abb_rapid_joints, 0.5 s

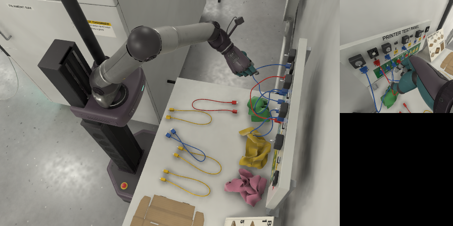R joints 3 43 53 100 81 -67 -16, 609 232 345, 53 31 -79, 54 -84 4, 19, tips 15 23 124, 16 71 126, 6 44 74, -10 40 66, -21 39 60. Torso joints 807. Base. Camera 635 -531 1276, -27 45 -85, 94 30 -14
MoveAbsJ [3.0,42.6,52.7,99.5,81.3,-66.6,-16.1], vmax, fine, tool0;
g_MoveTo 19.0;
Set_thumb [15.3,23.2,124.4];
Set_index [15.6,70.8,125.8];
Set_middle [6.1,43.8,73.9];
Set_ring [-9.7,39.8,65.7];
Set_little [-21.1,39.4,59.7];
Set_torso [806.9];
Set_base [0.0,0.0,0.0];

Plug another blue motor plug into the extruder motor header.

MoveAbsJ [33.0,33.8,61.4,124.2,64.3,-27.7,-27.7], vmax, fine, tool0;
g_MoveTo 19.4;
Set_thumb [15.5,23.3,124.4];
Set_index [15.5,70.5,125.8];
Set_middle [5.7,43.7,74.0];
Set_ring [-9.8,39.9,65.5];
Set_little [-20.8,39.4,59.7];
